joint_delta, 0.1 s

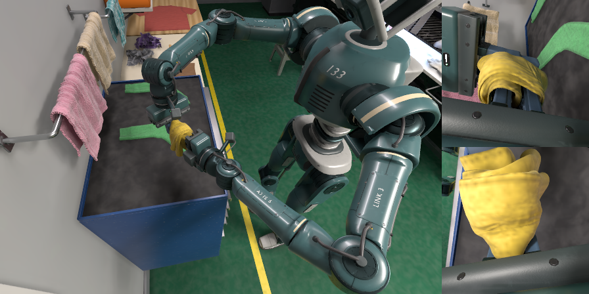R joints 97 5 -95 58 -73 86 -69, 539 18 1110, -9 15 -99, 86 51 0, 12. L joints 73 52 -90 110 -21 -1 -173, 525 41 1134, 52 -84 -16, -9 13 -99, 10. Torso joints 506. Base. Camera 506 489 1639, -14 -60 -79, -98 18 4

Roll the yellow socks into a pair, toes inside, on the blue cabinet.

R500498500498500500500497 L501498499499500501500501 B500500500
